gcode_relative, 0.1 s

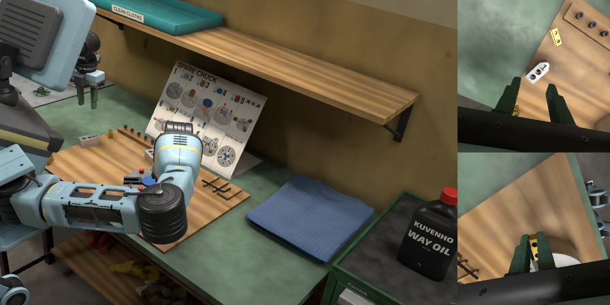R 470 -263 88, 0 6 -100, -100 8 1, 11. L 463 255 160, -1 0 -100, 47 -88 0, 41. Base. Camera -164 -1168 893, 58 64 -50, 78 -62 11

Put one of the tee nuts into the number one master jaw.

T1 G91 G1 X-0.1 Y0.3 Z-1.3 A0.5 B-0.1 C-0.3 S0.0
